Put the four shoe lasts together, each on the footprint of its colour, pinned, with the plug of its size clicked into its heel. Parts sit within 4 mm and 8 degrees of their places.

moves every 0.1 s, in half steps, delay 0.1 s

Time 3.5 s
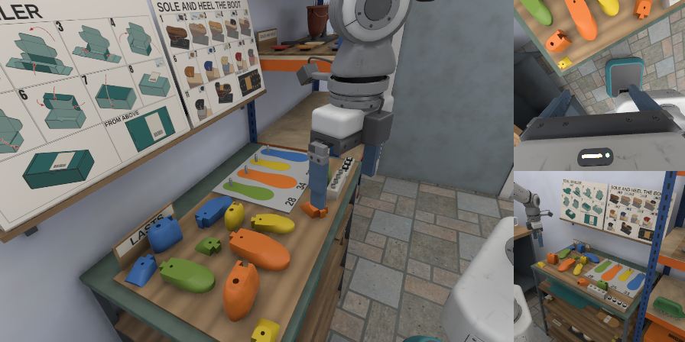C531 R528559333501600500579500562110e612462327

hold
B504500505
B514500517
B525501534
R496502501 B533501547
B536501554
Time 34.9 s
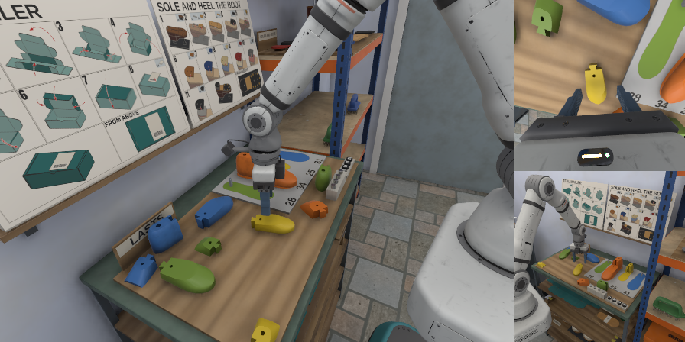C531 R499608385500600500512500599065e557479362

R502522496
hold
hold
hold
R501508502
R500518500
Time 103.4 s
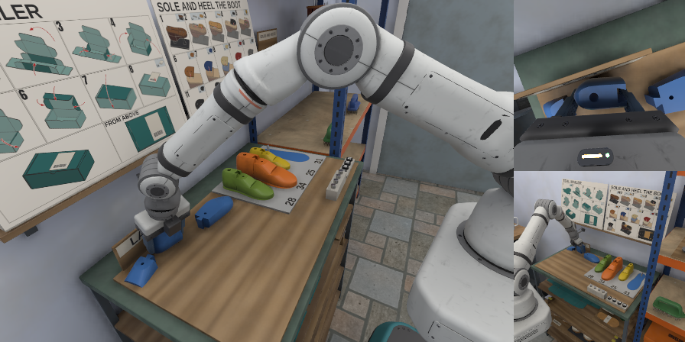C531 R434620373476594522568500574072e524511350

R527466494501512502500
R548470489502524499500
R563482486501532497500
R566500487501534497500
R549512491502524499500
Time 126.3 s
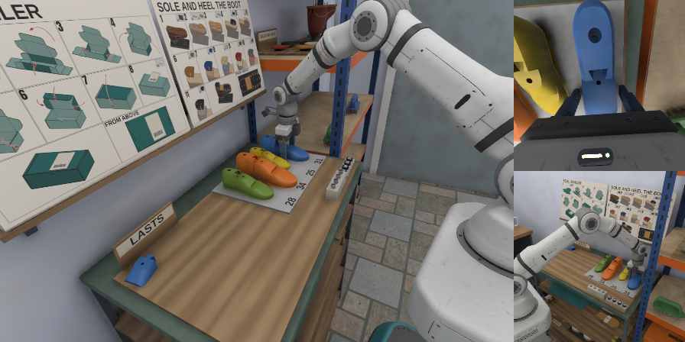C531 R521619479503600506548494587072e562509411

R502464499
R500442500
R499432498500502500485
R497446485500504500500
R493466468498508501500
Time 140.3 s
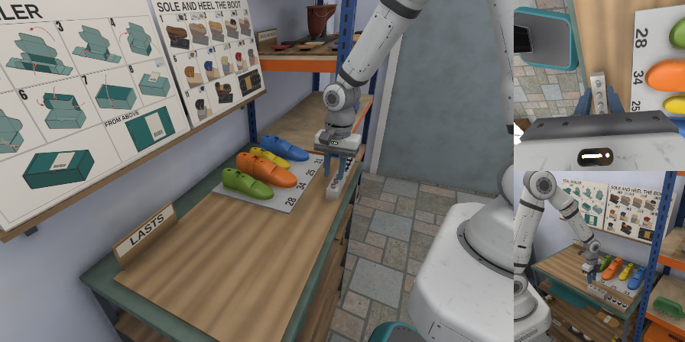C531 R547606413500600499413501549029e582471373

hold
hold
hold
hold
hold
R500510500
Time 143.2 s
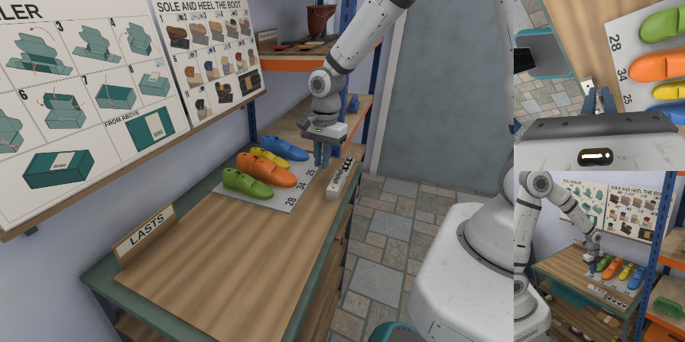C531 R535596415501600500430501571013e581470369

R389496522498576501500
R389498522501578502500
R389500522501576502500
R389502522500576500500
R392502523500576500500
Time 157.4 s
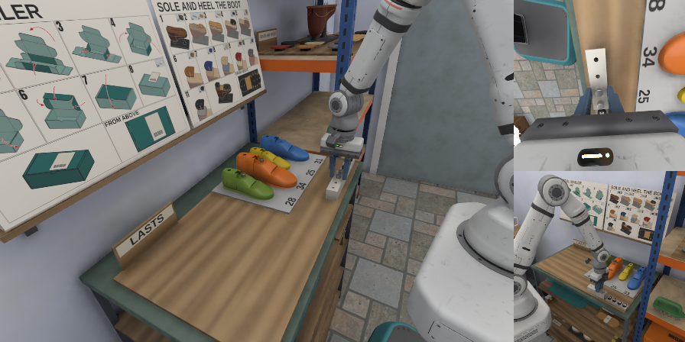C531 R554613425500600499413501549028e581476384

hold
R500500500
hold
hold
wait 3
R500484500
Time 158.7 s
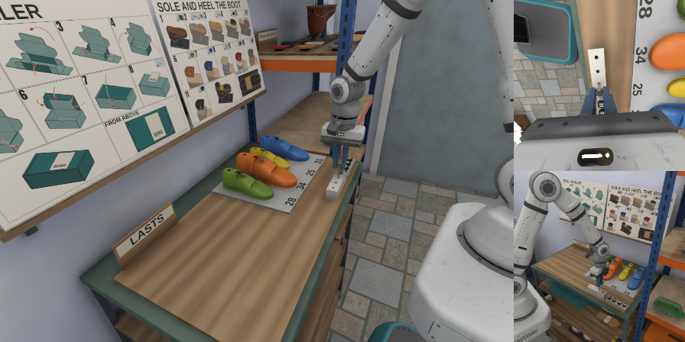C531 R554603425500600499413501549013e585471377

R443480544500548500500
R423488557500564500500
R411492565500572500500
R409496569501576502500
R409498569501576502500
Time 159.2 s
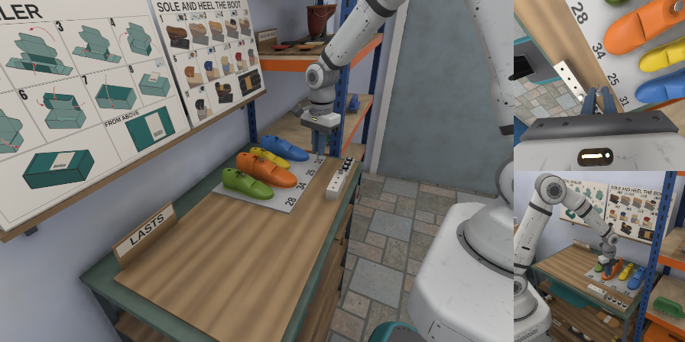C531 R538597437501600499445501583013e578476382

R410500566500576500500
R410502566500578500500
R411504568503576501500
R417506563503570501500
R426508555501564502500
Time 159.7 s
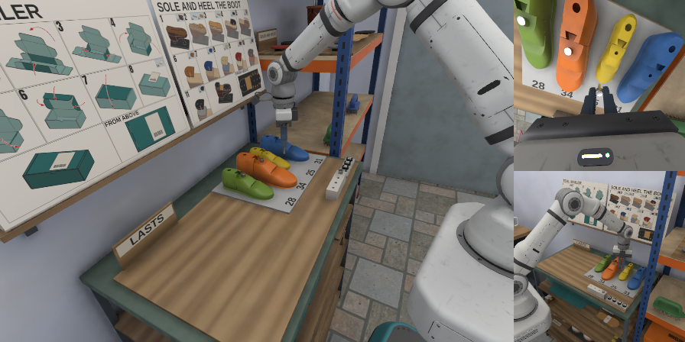C531 R513598456501600499514501599013e564491395

R447510539501546502500
R470512523501526502500
R487506509501512502500
R497502502
hold
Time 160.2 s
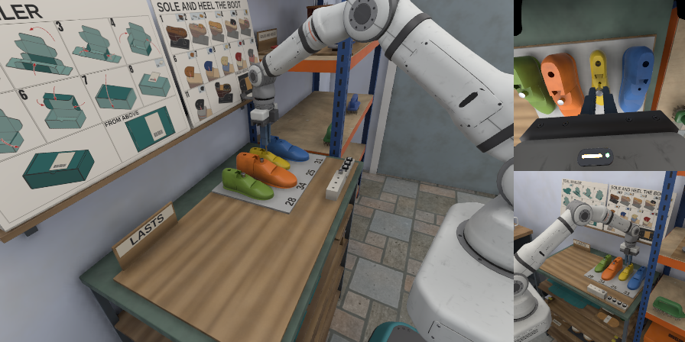C531 R500600465500600499548500588013e556503401

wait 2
R501502502
R501504502
R500508500
R502510499
R502510499
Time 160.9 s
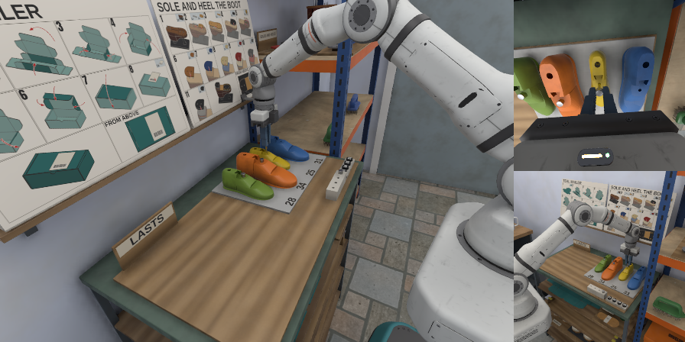C531 R500601465500600499548501588013e556504402

R500510500
R500510500
R500510500
R500510500
R500512500
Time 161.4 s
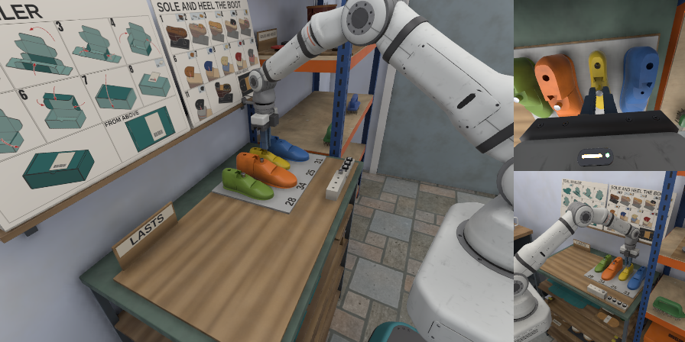C531 R500604465500600499548500588013e555505402

R500512500
R502510499
R502510499
R500512500
R500510500500500500510
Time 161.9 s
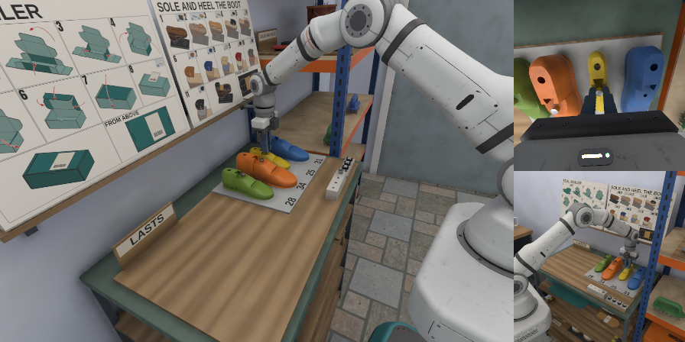C531 R500608465500600499548500588013e555506403

R500506500
hold
hold
hold
hold
R503486498500498500505
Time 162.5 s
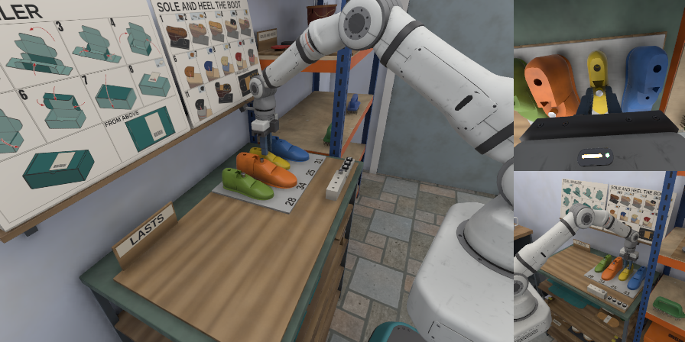C531 R500609465500600499548500588023e554507403

R512474492500492500500
R534470479500474500500
R557474466500454500500
R576480455500440500500
R588486448499432498500
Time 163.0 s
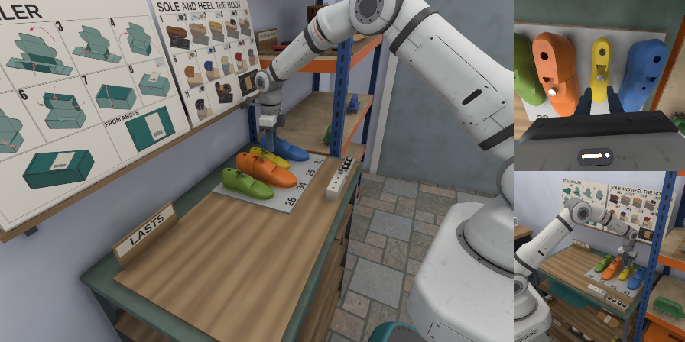C531 R509603460500600500525500597028e562495398

R591492445499428498500
R592496447500428500500
R592500447500428500500
R591500445499428498500
R591504445499428498500
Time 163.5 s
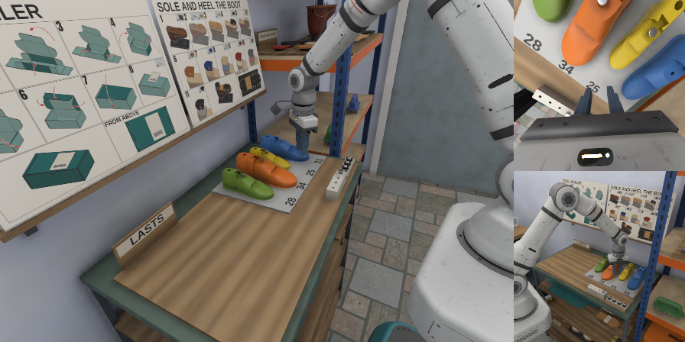C531 R532602447500600500466500594028e573482390

R589508446500428500500
R581514452500434500500
R568520458499444498500
R547524473499462498500
R524522486500480500500
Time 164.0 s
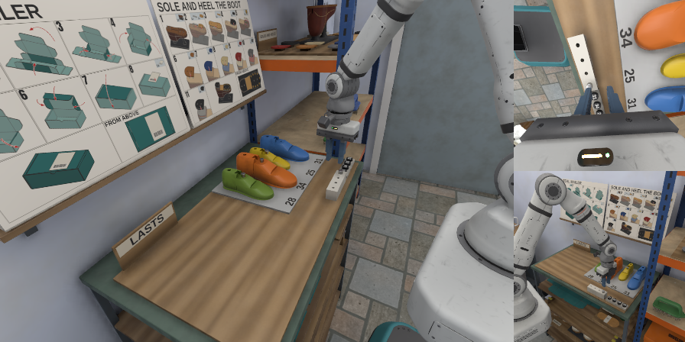C531 R554605433500600499417500556028e584474383

R508514494
hold
R500500500
hold
R500502500
R500512500
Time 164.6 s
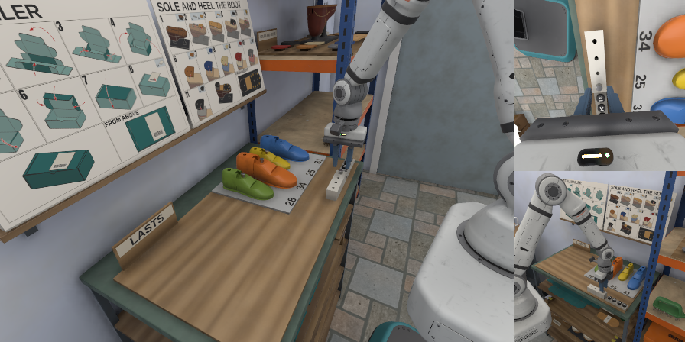C531 R558608431500600499413500549028e585474383

R500522500
R500524500
R502520499
R502512499
hold
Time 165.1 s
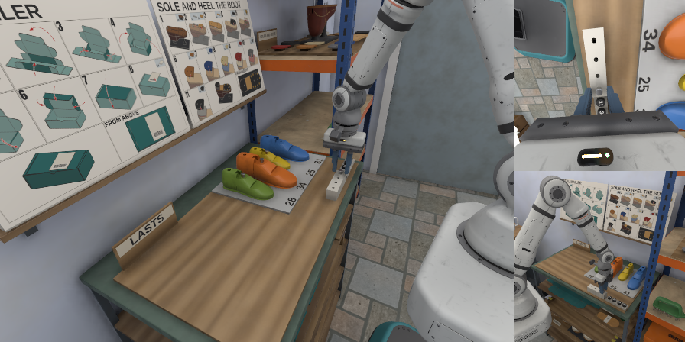C531 R558613431500600499413500549028e583477387

hold
R500498500500500500472
hold
hold
R500500500
hold
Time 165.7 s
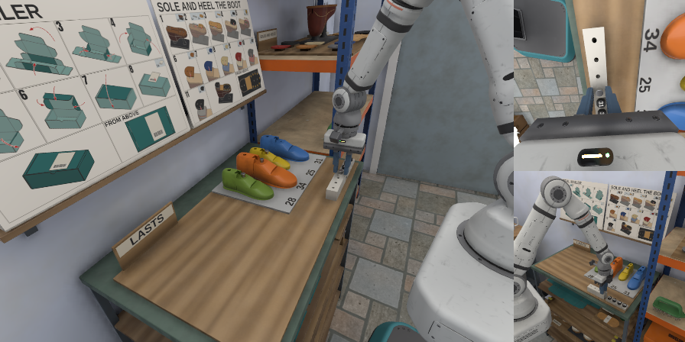C531 R558613431500600499413500549017e583477387

hold
hold
hold
R500484500
R500466500
R500444500
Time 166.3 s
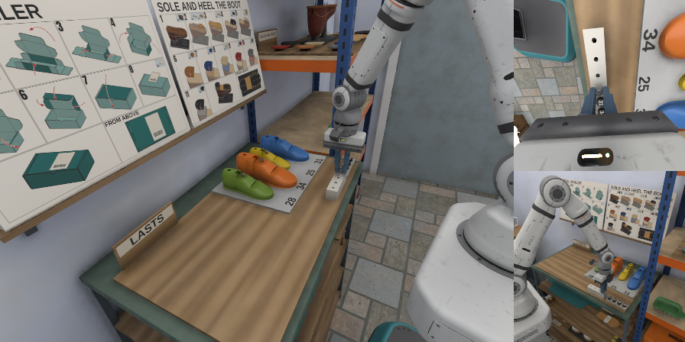C531 R558611431500600499413500549013e584476386

R498432504499502498500
R485438517499514498500
R469454536500532500500
R450470561500552500500
R436480577500566500500
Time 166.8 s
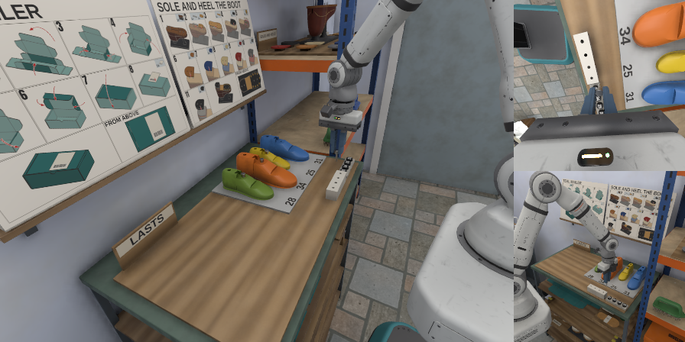C531 R553596437500600499422501563013e587472379

R428490583500572500500
R428494583500574500500
R429498584503576501500
R430500586503576501500
R429502584501576502500
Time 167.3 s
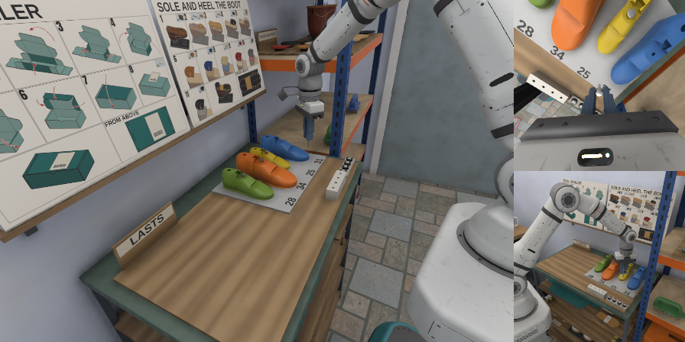C531 R534594460501600499480501598013e576483393

R429504584500574500500
R435506578500568500500
R442508568503560501500
R461510549503544501500
R478512527501526502500
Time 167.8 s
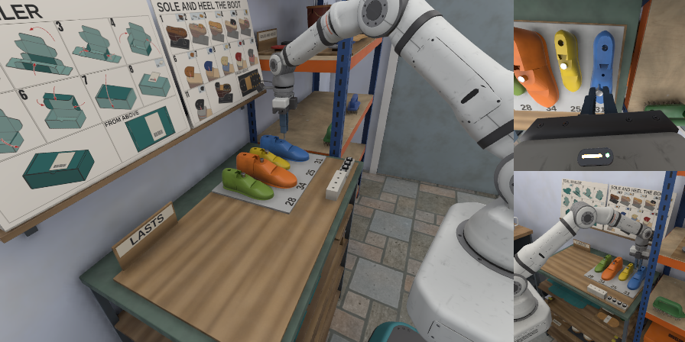C531 R516596480501600499541501591013e565502407

R491506511501512502500
R498500504
hold
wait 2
R502502499
R502506499
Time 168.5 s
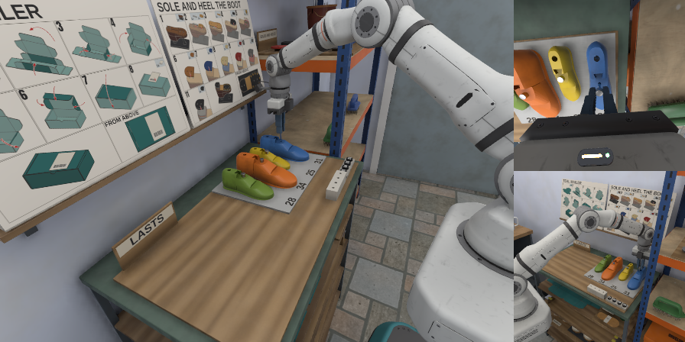C531 R514597483500600499548500588013e563507410

R500508500
R500510500
R500510500
R502512499
R502512499
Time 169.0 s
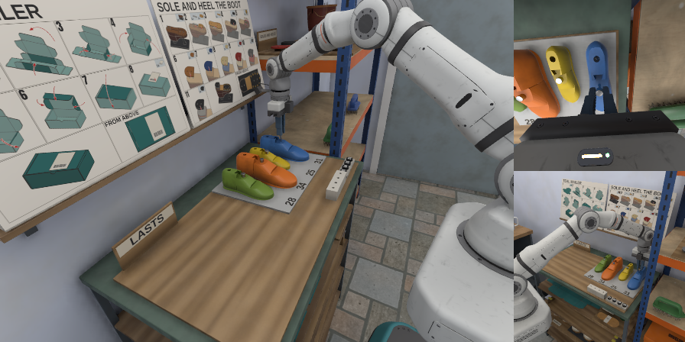C531 R514600483500600499548500588013e563508410

R500512500
R500510500
R500510500
R500510500
R500510500
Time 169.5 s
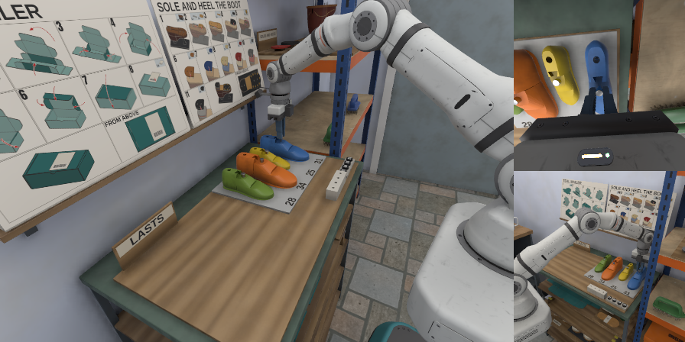C531 R515603483500600499548500588013e562509411

R500510500
R500510500
R500510500500500500510
R500506500
hold
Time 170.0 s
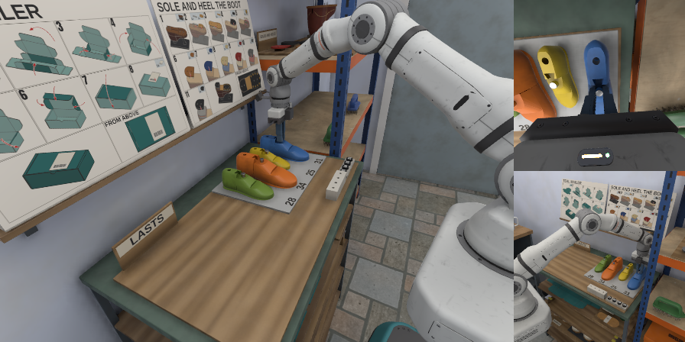C531 R515606483500600499548501588017e562511412

R502500499
hold
hold
hold
R500486500
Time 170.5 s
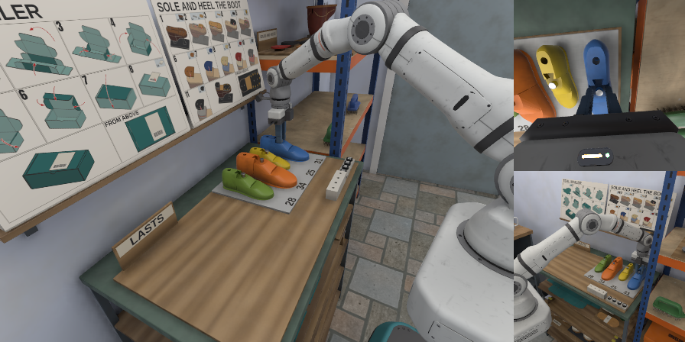C531 R515606483500600499548501588023e562511412

R500472500
R505470494501494502500
R515476487501486502513
R534486472501470504500
R551492458503452508500
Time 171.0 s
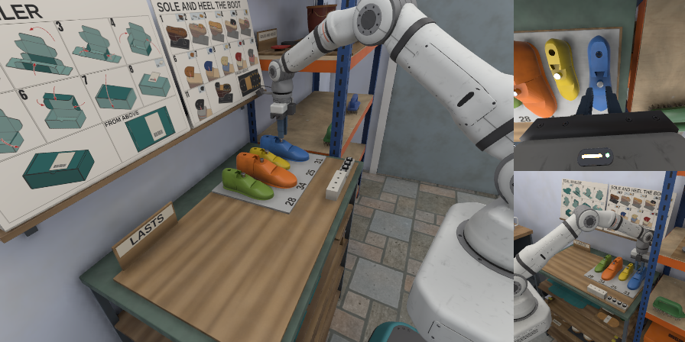C531 R517601481499600500541500591023e564506410

R564498444502438511500
R570502436501432512500
R574506435498428511500
R576506434498428511500
R575508432498428511500
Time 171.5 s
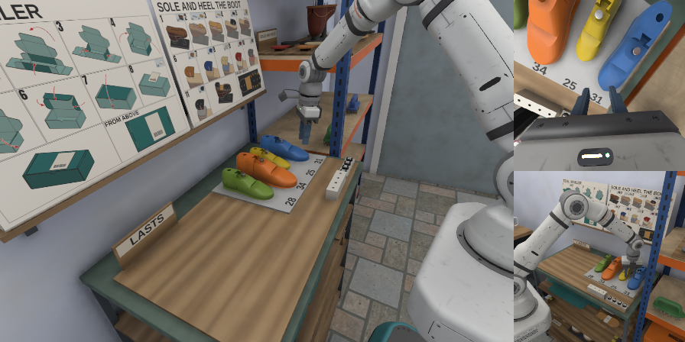C531 R535601465489599497482501598036e576489401

R575510432495428511500
R576516431492428510500
R575522432491428508500
R568532439492434506500
R557540449493446505500
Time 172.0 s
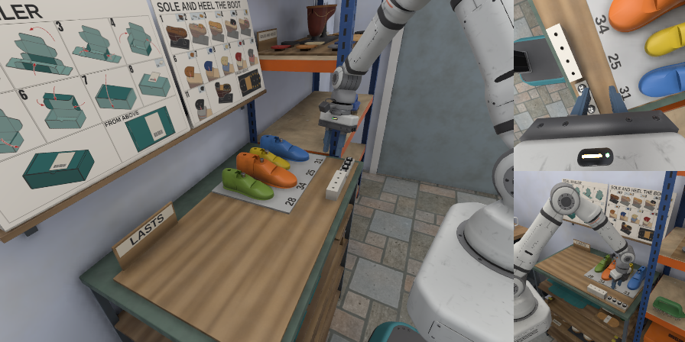C531 R556605446485597483425501566036e587481396

R536540468495466503500
R517530486497484502500
R507518495
R502506499
hold
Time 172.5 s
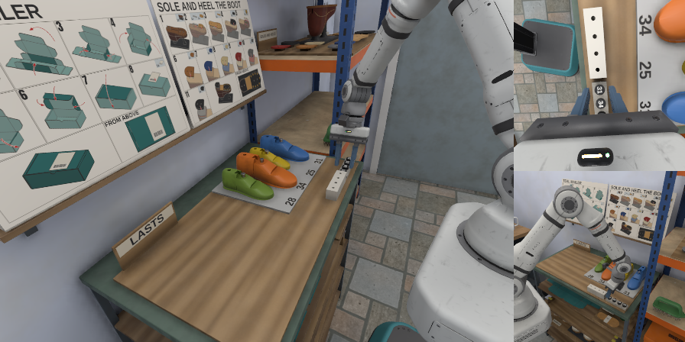C531 R562613440487596476413500548036e589484400

hold
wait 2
R499508498
R498518497
R498522497
R499520498
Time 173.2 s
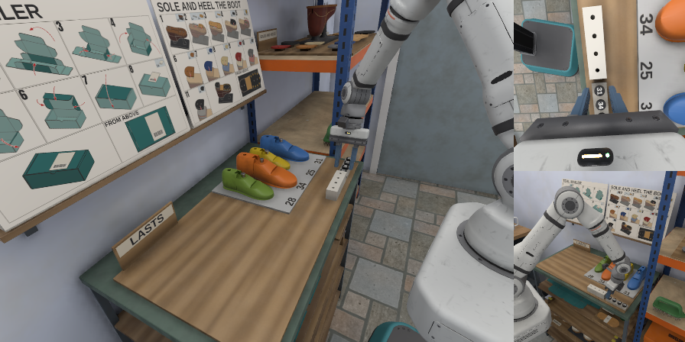C531 R562616440487596476413500549036e588485401

R501514497
hold
hold
R501498502502500499464
hold
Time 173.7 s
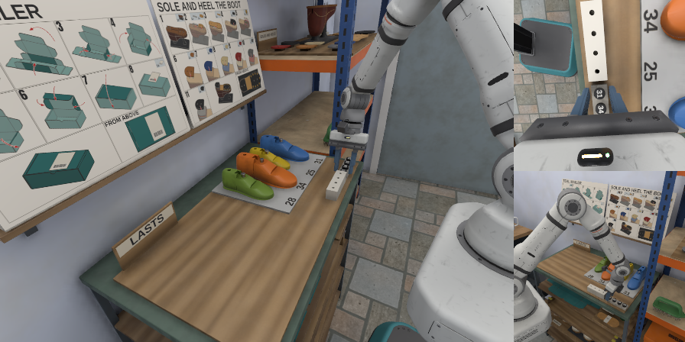C531 R562618439487596476413500549036e588486402

hold
hold
hold
hold
hold
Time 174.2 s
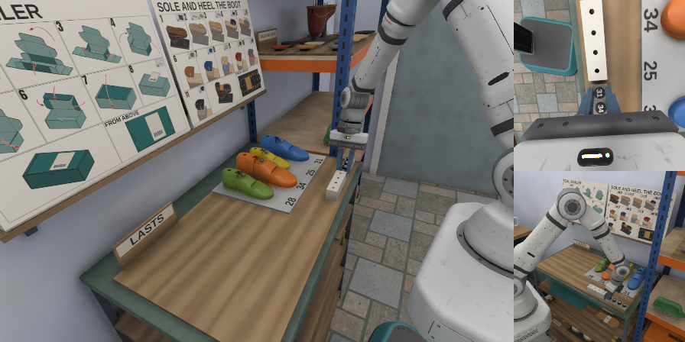C531 R562618440488597477413501549021e588486402

hold
R500486500
R498468501
R492450506500504500500
R482440512498514501500
R455442533498532501500
